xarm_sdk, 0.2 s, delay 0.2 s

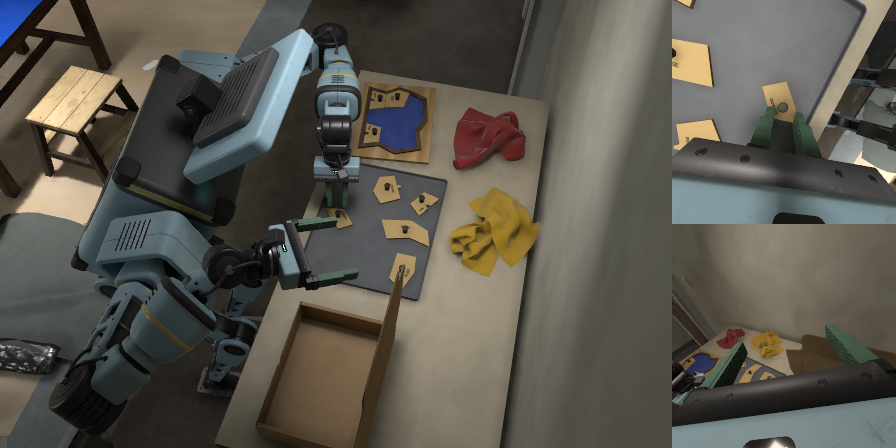R 456 -272 1210, 89 40 -21, 42 -91 4, 110. L 395 95 859, 1 -30 -95, -100 -6 0, 27. Base. Camera 559 -896 2180, -10 57 -82, 99 12 -3
right.set_servo_cartesian([456.0, -271.8, 1209.9, 168.3, -77.4, 36.5])
right.set_gripper_position(850)
left.set_servo_cartesian([394.8, 94.9, 858.8, 179.7, -17.6, -86.6])
left.set_gripper_position(209)
base.move(0.0, 0.0, 0.0)

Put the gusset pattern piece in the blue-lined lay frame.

right.set_servo_cartesian([456.0, -271.8, 1209.8, 168.4, -77.4, 36.4])
left.set_servo_cartesian([397.0, 85.0, 828.6, 179.7, -17.6, -86.5])
left.set_gripper_position(155)
base.move(-0.2, -0.1, 0.0)
